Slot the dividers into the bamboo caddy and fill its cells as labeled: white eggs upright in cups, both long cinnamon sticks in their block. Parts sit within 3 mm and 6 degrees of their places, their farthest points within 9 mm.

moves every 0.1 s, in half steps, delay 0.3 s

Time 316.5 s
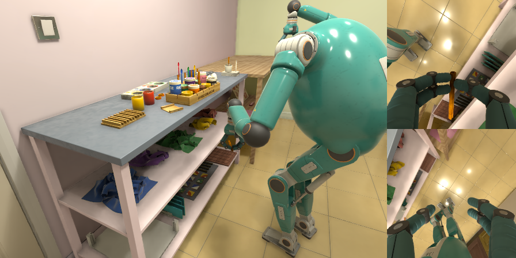C524 R649531615500600500599500514061t500460645i512538647m488538647e717502608 L546639499499600501400499503004t500513630i512491630m488492631e552584422

L530420564500518498500e424456601
L527414558500520500500e429446600
L522410551500520500500e435434598
L518406545500520498500e438420591
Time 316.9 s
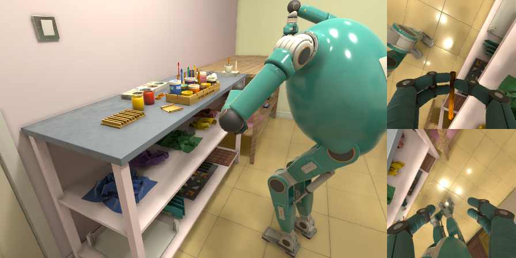C524 R649531615500600500599500514061t500460645i512538647m488538647e717502608 L553623514500600500401500515004t500513630i512491630m488492631e533578441

L515402536500520498500e445408582
L511398526500520498500e453398569
L506394519498522500500e456384557
L503394510498522500500e464378542
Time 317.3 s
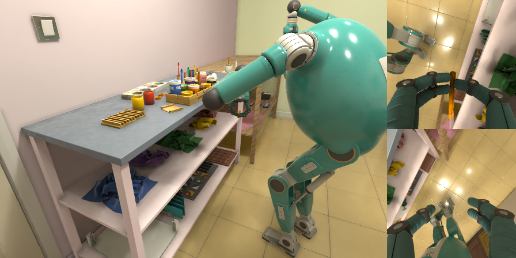C524 R649531615501600500599499514061t500460645i512538647m488538647e717502608 L558604524500600500405500530004t500513630i512491630m488492631e518563462

L499394504500520498500e473378523
L496394499500520498500e483400510
L490394499500520500500e492408503
L484396498498518500500e495410493
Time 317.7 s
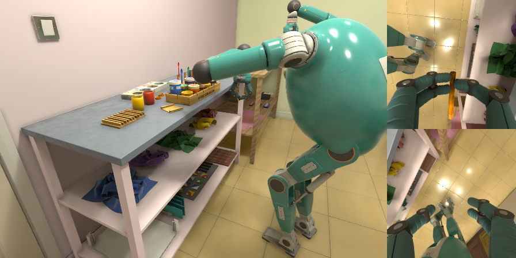C524 R649531615500600500599500514061t500460645i512538647m488538647e717502608 L559580528499600500411500545004t500513630i512491630m488492631e509539475

L476396497498518500500e498422486
L471400494500518500500e500426472
L465402491500518500500e505418462
L459408491498516500500e507428463
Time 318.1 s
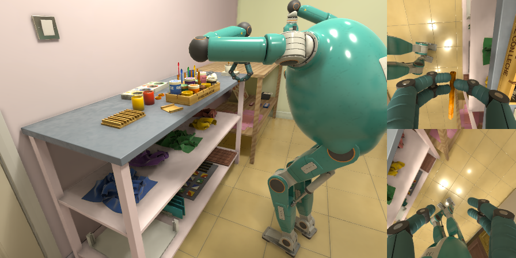C524 R649530615500600500599500514061t500460645i512538647m488538647e717502608 L557560527500600500417500556004t500513630i512491630m488492631e506517476

L459420493498514500500e509446465
L469442494500510500500e508460471
L478462495500506500500e506474483
L488480496
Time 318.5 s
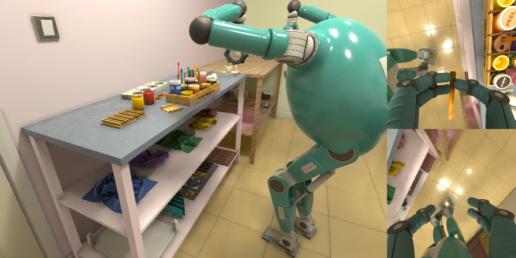C524 R649530615500600500599500514061t500460645i512538647m488538647e717501608 L549536525500600500426500568004t500513630i512491630m488492631e507500468

L496494499
hold
hold
hold
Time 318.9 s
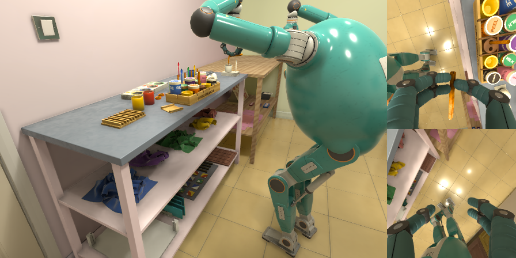C524 R649530615500600500599500514061t500460645i512538647m488538647e717501608 L545529524501600500429500571004t500513630i512491630m488492631e508494464

hold
B504500504
B514499514
B528499529
R495504507 B541499542
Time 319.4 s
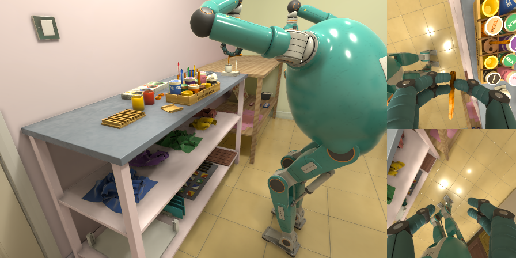C524 R649530615500600500599500514061t500460645i512538647m488538647e717501608 L545529524500600500429500570004t500513630i512491630m488492631e508494464

B551499552
B557499559
B559500561
B556500559
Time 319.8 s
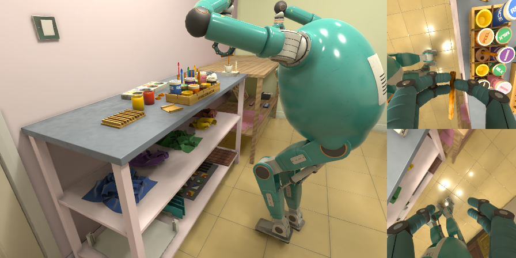C524 R627531625500600500597500524061t500460645i512538647m488538647e700501622 L533529525500600500422500563004t500513630i512491630m488492631e504494462

B550500553
B541499543
B528499530
B514499515
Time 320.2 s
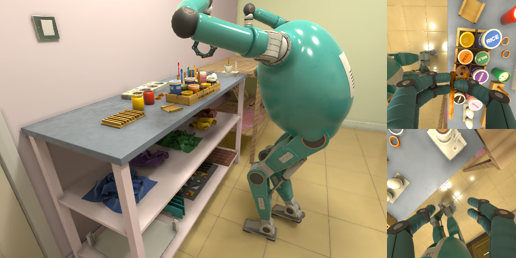C524 R589531638500600500592499539061t500460645i512538647m488538647e657502648 L512529523500600500413500550004t500513630i512491630m488492631e493494455

hold
hold
hold
hold
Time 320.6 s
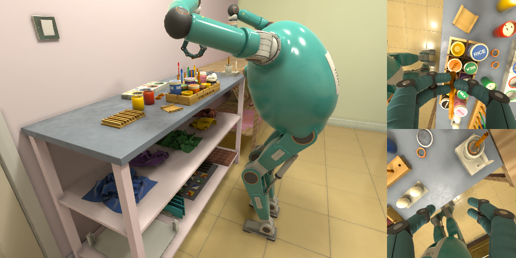C524 R565531642501600500588499548061t500460645i512538647m488538647e632502659 L500529520501600500409501541004t500513630i512491630m488492631e488494451

hold
hold
hold
L501500504496502503500
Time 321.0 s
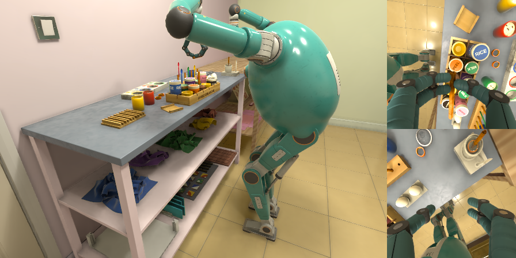C524 R567531642500600500588500548061t500460645i512538647m488538647e633501659 L501529520500600500409500541004t500513630i512491630m488492631e488494451

L503502510489506505500e494486529
L506502517481508508500e492476547
L507502521476510513500e494466562
L509502523474514515500i500500501m500506496e497464572
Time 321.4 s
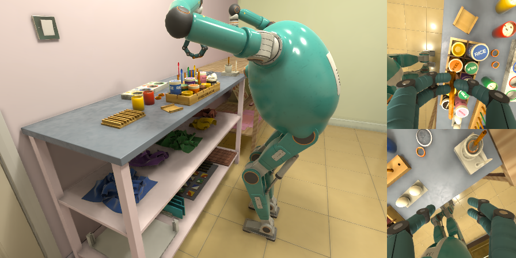C524 R566531642500600500588500548061t500460645i512538647m488538647e633501659 L501529521499600497409500542004t500513630i512491630m488492631e488494452

L509502521472514517500e500464575
L509504521472514517500e507462573
L509504521474514517500e513462572
L508504519473514519500e515466571
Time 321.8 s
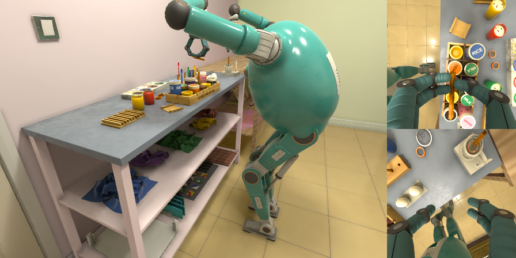C524 R566530642500600500588500548061t500460645i512538647m488538647e633502659 L503529525489597480413500550004t500513630i512491631m488492631e487487465

L508504519473514521500e521462569
L508506519475514519500e529458568
L508506517475514519500e534460567
L508506517475514521500e537464569
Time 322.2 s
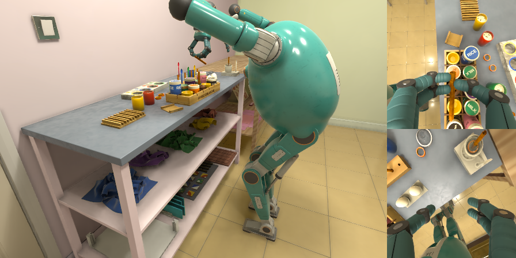C524 R566531642500600500588500548061t500460645i512538647m488538647e633502659 L504530528475590464418500558004t500513630i512491631m488492631e489479481

L508508517477514521500e539472570
L508506517477514523500e544474568
L508508517477514523500e546478568
L508510515477514523500e548482567
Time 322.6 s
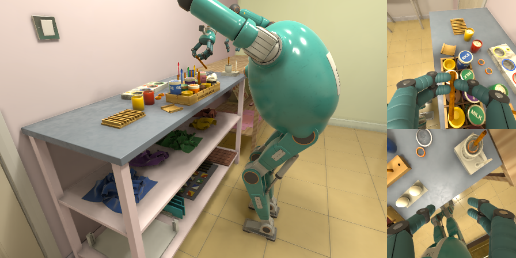C524 R566531642500600500588500548061t500460645i512538647m488538647e633501659 L505531533455574450426501567004t500513630i512491631m488492631e496471497

L508510515479514523500e550488565
L506512515481514524500e550494563
L506512515481514526500e550500563
L508514515481514526500t500496498i500501499e554504563
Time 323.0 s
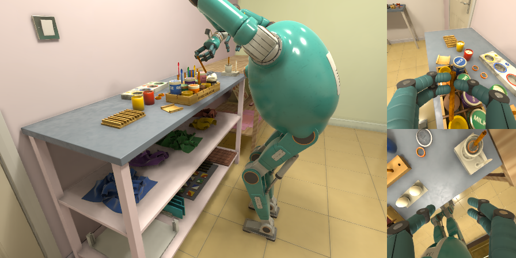C524 R566531642500600500588500548061t500460645i512538647m488538647e633501659 L507533536438555444433501574004t500513630i512491631m488492631e507466512

L506518513481516526500e556512564
L505520511483516526500e555518560
L505522509483514526500e557524558
L505522507485512524500e560524554
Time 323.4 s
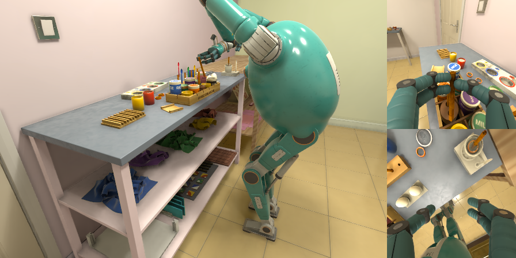C524 R566531642500600500588500548061t500460645i512538647m488538647e633501659 L508535539423532445442500581004t500513630i512491631m488492630e518466526

L503520504487512523500e563520546
L502518500492508515500e552518535
L500516498495504507500e533516522
L500508500
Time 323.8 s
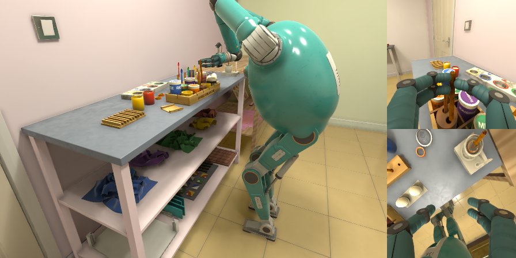C524 R566531642500600500588500548061t500460645i512538647m488538647e633502659 L508539541414512450449500586004t500513630i512491630m488492630e531470539

L500504500500500500500
L500500500500500500500m500504498
hold
hold
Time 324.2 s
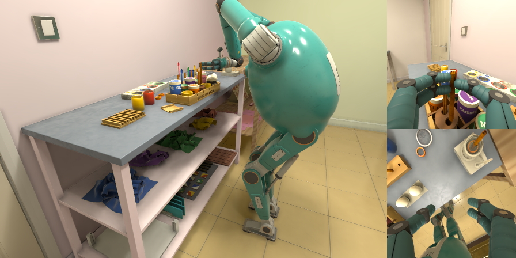C524 R566531642500600500588500548061t500460645i512538647m488538647e633501659 L509542541412503453453500588004t500513630i512491630m488492630e539473544

hold
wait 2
L502508496498500502500
L505514493498500504500
L505510495498500504500
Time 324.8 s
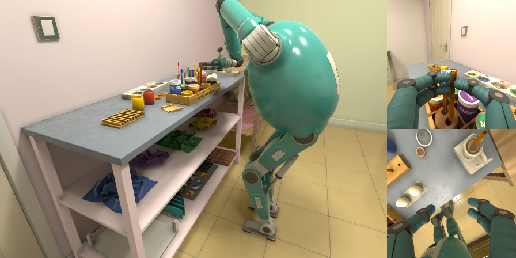C524 R566531642500600500588500548061t500460645i512538647m488538647e633501659 L509542541412503453453500588004t500513630i512491630m488492630e539473544

hold
hold
hold
hold
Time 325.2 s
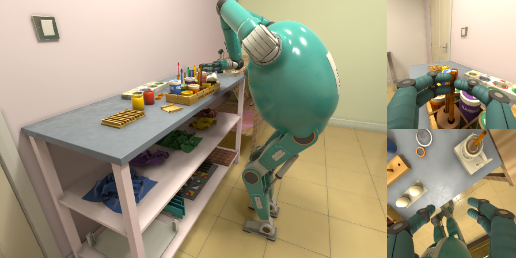C524 R566531642500600500588500548061t500460645i512538647m488538647e633501659 L509544540412500453453501588004t500513630i512491630m488492630e540476546

L500504502
L500510502
L502512500
L502510500
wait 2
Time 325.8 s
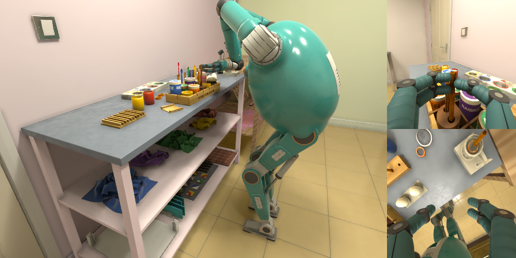C524 R566531642500600500588500548061t500460645i512538647m488538647e633501659 L509545540412500453453501588004t500513630i512491630m488492630e540477546

hold
hold
Lt500495497
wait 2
L500510500
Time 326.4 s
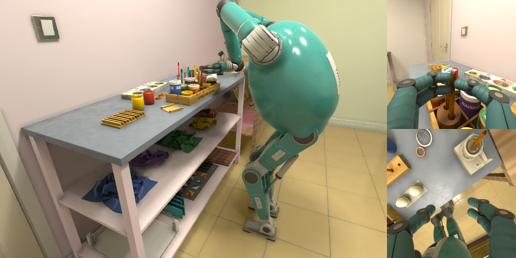C524 R566531642500600500588500548061t500460645i512538647m488538647e633501659 L510546540412500453453501588004t500513630i512491630m488492630e540478547

L500520500
L500526502
L500524502
L500518500
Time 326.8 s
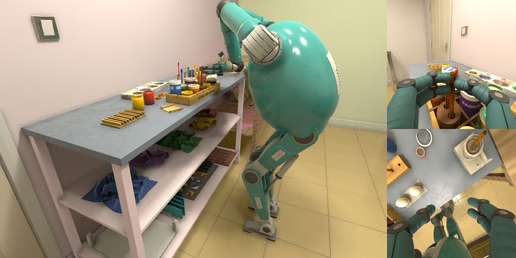C524 R566531642500600500588500548061t500460645i512538647m488538647e633501659 L510547540412500453453501588004t500513630i512491631m488492630e540479547

L500512500
hold
hold
Lm500503499
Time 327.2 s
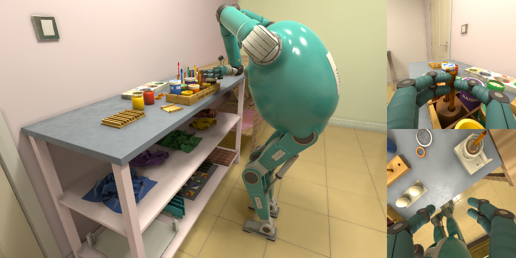C524 R566531642500600500588500548061t500460645i512538647m488538647e633501659 L510552541412500453453501588004t500513630i512491631m488492630e540483549

hold
hold
Lt500498498m500502499
Lt500501500m500500499
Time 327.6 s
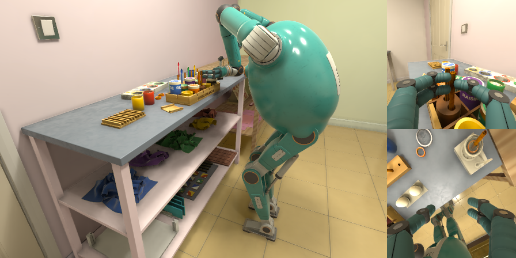C524 R566531642500600500588500548061t500460645i512538647m488538647e633501659 L510552541412500453453501588004t500513630i512491631m488492631e540484550

Lt500502500i500499500m500499499
Lt500503500i500497500m500497500
Lt500506500i500493500m500493500
Li500493500m500493500
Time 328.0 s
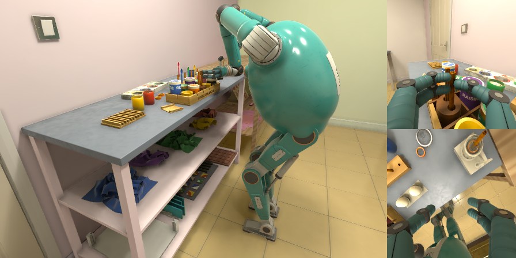C524 R566531642500600500588500548061t500460645i512538647m488538647e633501659 L510552541412500453453501588004t500513630i512491631m488491630e540484549

Lt500503500
hold
hold
hold
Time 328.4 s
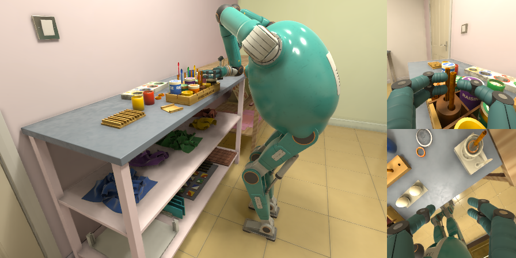C524 R566531642500600500588500548061t500460645i512538647m488538647e633501659 L510552541412500453453501588016t500518630i512485631m488485630e540484549

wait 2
Lt500493499i500505500m500505500
hold
Li500505500
Lt500497500i500505500m500505500
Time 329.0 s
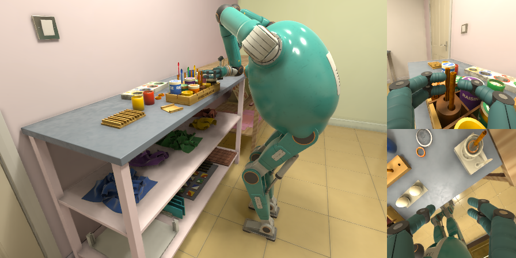C524 R566531642500600500588500548061t500460645i512538647m488538647e633501659 L510552541412500453453501588018t500519630i512483631m488484630e540484549

Lt500497500i500505500m500505500
Li500505500
Lt500496500i500505500m500505500
Lt500496500i500504500m500504500
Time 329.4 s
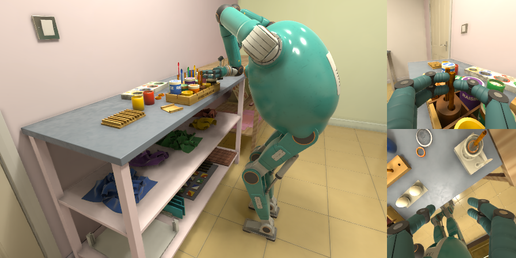C524 R566531642500600500588500548061t500460645i512538647m488538647e633501659 L510552541412500453453501588005t500512629i512490631m488490630e540484549

Lt500496500
Lt500500499i500502499
Lt500498498i500503498m500502499
Lt500497498i500504498m500503498
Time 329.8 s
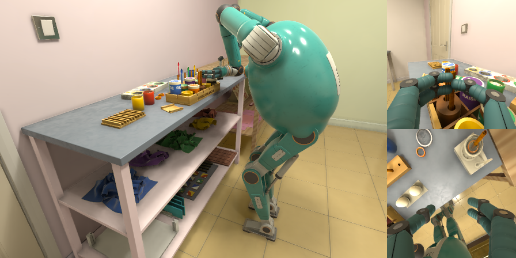C524 R566531642500600500588500548061t500460645i512538647m488538647e633501659 L510552541412500453453501588000t500507629i512495631m488495630e540484549

hold
Lm500502499
hold
L500498500
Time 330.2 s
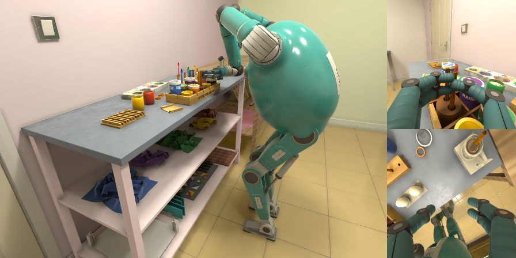C524 R566531642500600500588500548061t500460645i512538647m488538647e633501659 L510552541412500453453501588000t500506628i512497630m488496630e540484549

L498498500t500499500i500501500m500501500
L496500499t500499500
Lt500498499i500502499m500502499
L498502500
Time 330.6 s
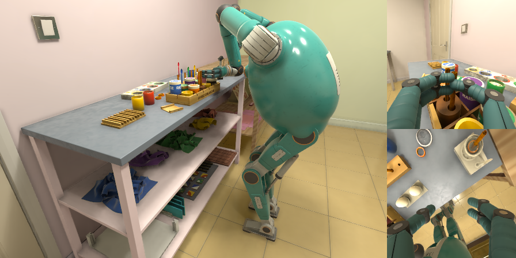C524 R566531642500600500588500548061t500460645i512538647m488538647e633501659 L509552541412500453453501588000t500506628i512497630m488497630e540483549

L500502500
Lm500502499
hold
hold
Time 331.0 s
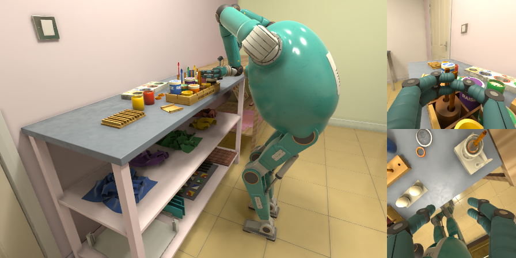C524 R566531642500600500588500548061t500460645i512538647m488538647e633501659 L509552541412500453453501588000t500506629i512497630m488497630e539483549

hold
Lt500499500i500500499m500501500
hold
hold
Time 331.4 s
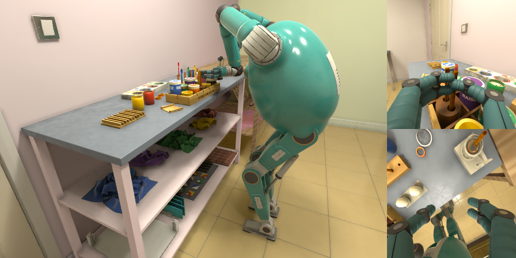C524 R566531642500600500588500548061t500460645i512538647m488538647e633501659 L509552541412500453453501588000t500506629i512497630m488497630e539484549

hold
hold
hold
hold
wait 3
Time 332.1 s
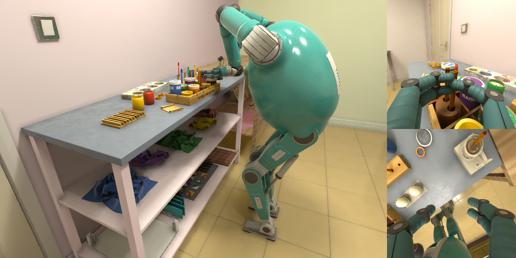C524 R566531642500600500588500548061t500460645i512538647m488538647e633501659 L509552541412500453453501588000t500506629i512496630m488497630e539484549

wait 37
Lm500501499
Lt500502500i500498500m500498500
Lt500508501i500492501m500491501
Lt500512501i500487500m500486500
Lt500512500i500487500m500487500
Lt500507500
hold
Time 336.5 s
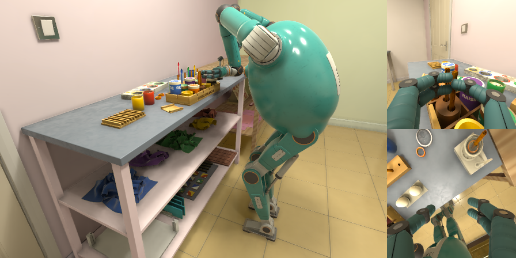C524 R566531642500600500588500548061t500460645i512538647m488538647e633501659 L509552541412500453453501588001t500510630i512492630m488492631e539484549

Lt500501500
hold
hold
hold
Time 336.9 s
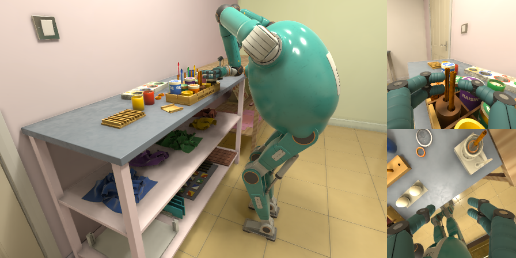C524 R566531642500600500588500548061t500460645i512538647m488538647e633501659 L509552541412500453453501588020t500519630i512482630m488482631e539484549

hold
hold
hold
hold
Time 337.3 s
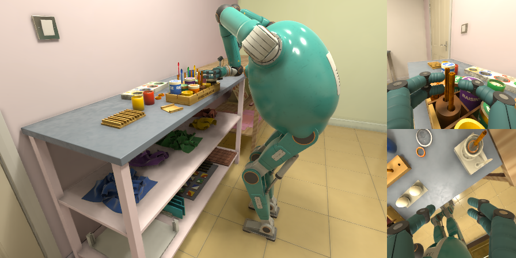C524 R566531642500600500588500548061t500460645i512538647m488538647e633501659 L509552541412500453453501588021t500520630i512481630m488481631e539484549

hold
hold
hold
hold
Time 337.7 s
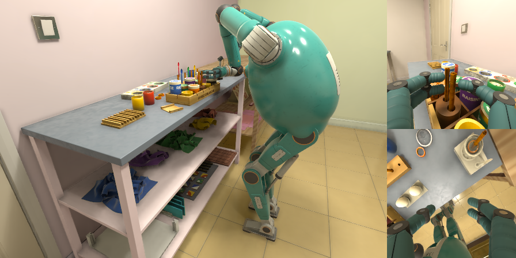C524 R566531642500600500588500548061t500460645i512538647m488538647e633501659 L509552541412500453453501588021t500520630i512481630m488481631e539484549

hold
hold
hold
L498500500
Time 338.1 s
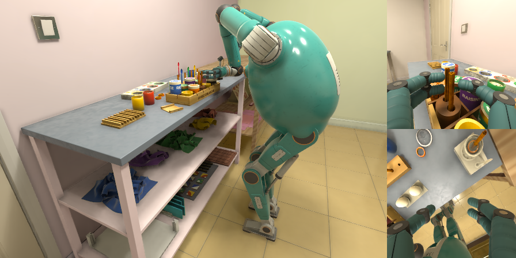C524 R566531642500600500588500548061t500460645i512538647m488538647e633501659 L509552541412500453453501588021t500520630i512481630m488481631e539484549

hold
L498500498
hold
hold
hold
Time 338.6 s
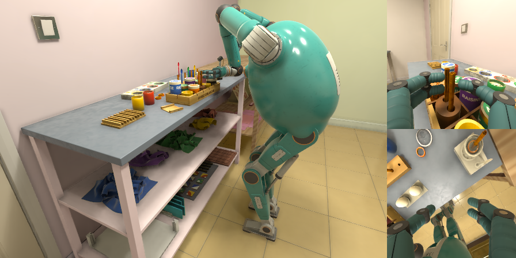C524 R566531642500600500588500548061t500460645i512538647m488538647e633501659 L509552541412500453453501588021t500520630i512481630m488481631e539484549

Lt500494500i500505500m500505500
hold
Lm500505500
Lt500497500i500505500m500505500
Lt500497500i500505500m500505500
Lt500497500m500505500
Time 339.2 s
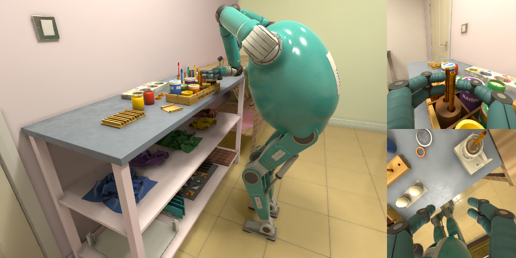C524 R566531642500600500588500548061t500460645i512538647m488538647e633501659 L509552540412500453453501588014t500516630i512484630m488484631e539484549

Lt500496500i500505500m500505500
Lt500499500i500505500m500505500
Lt500500499i500499500m500501499
Lt500497497i500500499m500502498
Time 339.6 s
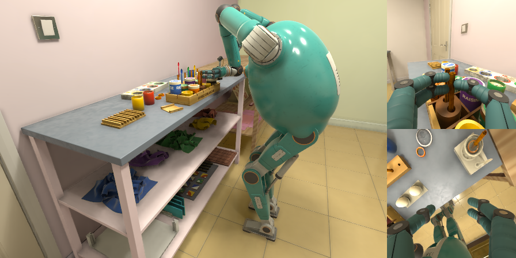C524 R566531642500600500588500548061t500460645i512538647m488538647e633501659 L509552540412500453453501588005t500512630i512489630m488490631e539484549

Lt500495496i500501498m500502498
hold
Lt500495497i500503499
hold
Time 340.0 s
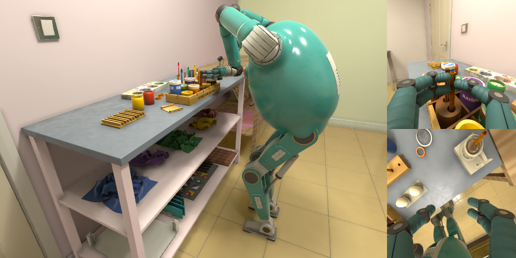C524 R566531642500600500588500548061t500460645i512538647m488538647e633501659 L509552540412500453453501588004t500513630i512491630m488491631e539484549

hold
hold
hold
hold
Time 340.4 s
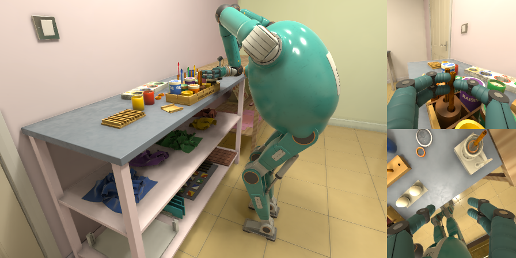C524 R566531642500600500588500548061t500460645i512538647m488538647e633501659 L509552540412500453453501588004t500512630i512491630m488491631e539484549

L500500502
hold
hold
L502502500
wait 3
Lt500498498i500501499m500502499
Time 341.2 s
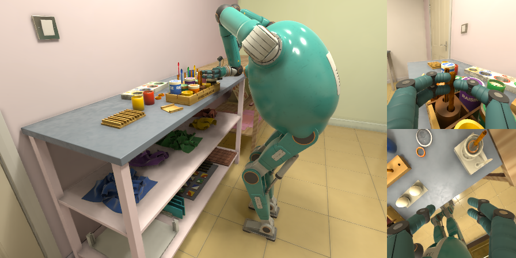C524 R566531642500600500588500548061t500460645i512538647m488538647e633501659 L509552541412500453453501588004t500512630i512491630m488491631e539484549

Lt500500499i500501500m500501500
Lt500502500i500498500m500498500
Lt500503500i500497500m500497500
Lt500506500i500492500m500492500
hold
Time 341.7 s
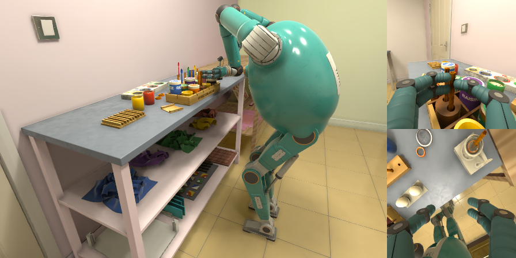C524 R566531642500600500588500548061t500460645i512538647m488538647e633501659 L509552541412500453453501588004t500512630i512491630m488491631e539484549

hold
Lt500501500
hold
hold
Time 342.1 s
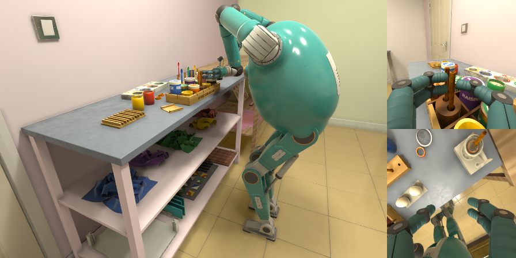C524 R566531642500600500588500548061t500460645i512538647m488538647e633501659 L509553541412500453453501588013t500516630i512486630m488487631e539484549

hold
hold
hold
R487510492500504500500e485506504 L500482500
